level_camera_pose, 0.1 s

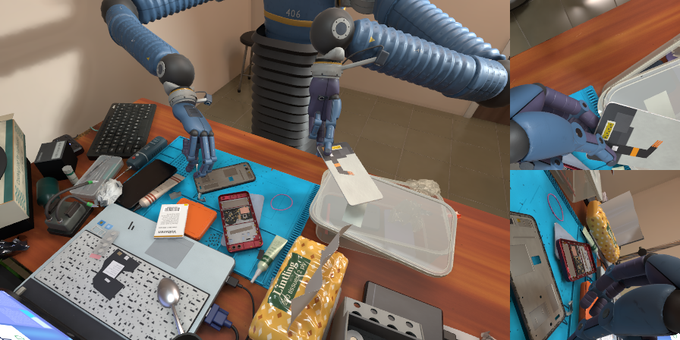R -142 467 495, -16 89 -44, 66 -24 -72, 35, tips 15 18 145, 24 68 141, 6 68 141, -9 32 70. L 154 370 453, -10 44 -89, -5 -90 -44, 0, tips 15 -41 143, 24 -56 143, 7 -55 141, -9 -36 58. Camera 521, 1 69 72, 100 -1 0
R464617374484589456566476428035t500500500i500500500m500500500r500500500 L538592363490544411495410456000t500500500i500500500m500500500r500500500

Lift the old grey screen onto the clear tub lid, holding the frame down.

R461618374483586452571477433035t500497500m500499500 L546593355501544410501410456000t502489498i499507497m500505498
